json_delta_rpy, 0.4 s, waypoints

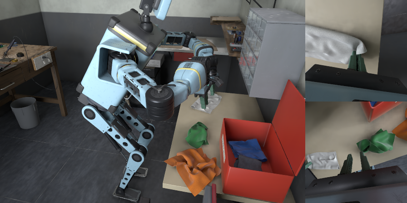R 468 -190 142, 19 10 -98, -25 -96 -15, 24. L 523 190 17, 19 -15 -97, 41 91 -6, 2. Base. Camera 430 -1146 672, -19 85 -49, 97 22 0

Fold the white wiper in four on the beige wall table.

{"right": {"position": {"x": 0.1, "y": 0.0, "z": 0.1}}, "left": {"position": {"x": -8.5, "y": -23.2, "z": 34.2}, "rotation": {"roll": 1.7, "pitch": 0.2, "yaw": 0.9}, "grip": 0.00}, "base": {"forward": -0.2, "left": 0.0, "turn_left": 0.0}}
